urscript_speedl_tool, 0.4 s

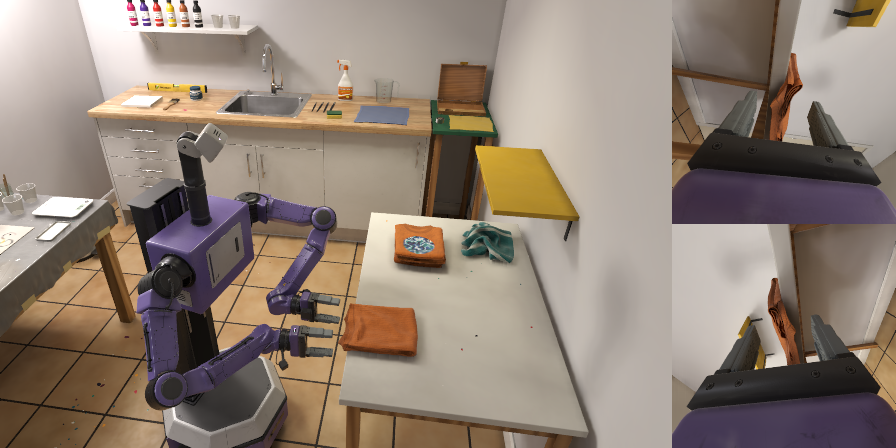R -20 1093 1036, 100 0 -8, 0 100 0, 72. L 2 1093 1185, 98 0 -22, 0 -100 0, 72. Base. Camera 1094, 0 53 85, 100 0 0

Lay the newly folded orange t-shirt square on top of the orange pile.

speedl(in_tool([0.003, -0.003, 0.049, 0.01, 0.00, 0.02]), a=5) # right
rq_move(67) # right
speedl(in_tool([0.003, 0.002, 0.048, 0.00, 0.00, 0.00]), a=5) # left
rq_move(60) # left
set_base([0.000, 0.000, 0.000])
